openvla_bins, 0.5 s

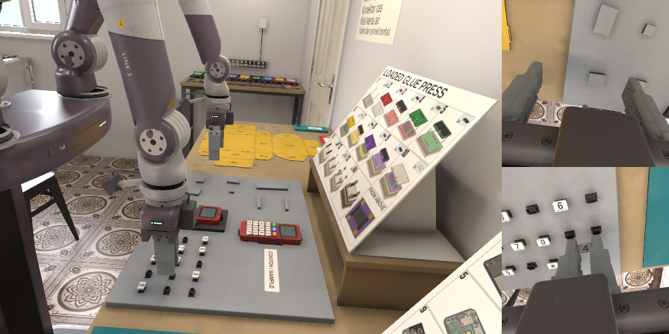R -139 160 559, -7 92 39, -3 38 -92, 15. L -98 -50 954, -6 92 39, -3 39 -92, 94. Base. Camera 1274, 7 -92 -39

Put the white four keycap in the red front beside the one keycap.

123 87 211 128 130 128 33 128 128 128 128 128 128 255 128 128 128
